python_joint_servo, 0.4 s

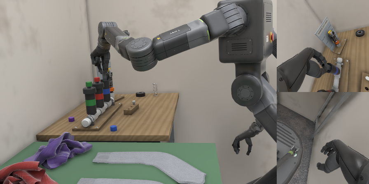R joints -41 14 -6 74 32 7 -17, 59 -280 477, 0 0 -100, 100 0 0, 40, tips 15 20 124, 21 74 126, 4 75 125, -12 75 122, -28 77 109. L joints 67 38 -50 83 63 -71 5, 599 198 994, 2 -1 -100, -88 48 -2, 11, tips 15 -34 124, 24 -59 126, 6 -60 125, -10 -43 56, -22 -41 51. Torso joints 311. Base. Camera -281 1353 1180, 51 -84 -20, -86 -51 -6
right.servo_j([-0.711, 0.240, -0.105, 1.293, 0.560, 0.114, -0.303])
right.gripper.move(0.040)
right.move_thumb(0.015, 0.020, 0.124)
right.move_index(0.021, 0.074, 0.126)
right.move_middle(0.004, 0.075, 0.125)
right.move_ring(-0.012, 0.075, 0.122)
right.move_little(-0.028, 0.077, 0.109)
left.servo_j([1.162, 0.662, -0.876, 1.449, 1.104, -1.247, 0.092])
left.gripper.move(0.011)
left.move_thumb(0.015, -0.034, 0.124)
left.move_index(0.024, -0.059, 0.126)
left.move_middle(0.006, -0.060, 0.125)
left.move_ring(-0.010, -0.043, 0.056)
left.move_little(-0.022, -0.041, 0.051)
torso.move(0.311)
base.move(0.000, 0.000, 0.000)

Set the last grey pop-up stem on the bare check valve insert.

right.move_index(0.021, 0.075, 0.126)
left.servo_j([1.115, 0.664, -0.883, 1.447, 1.083, -1.200, 0.086])
left.gripper.move(0.000)
left.move_thumb(0.016, -0.046, 0.120)
left.move_index(0.022, -0.052, 0.123)
left.move_middle(0.006, -0.054, 0.123)
left.move_ring(-0.010, -0.042, 0.056)
left.move_little(-0.021, -0.041, 0.051)
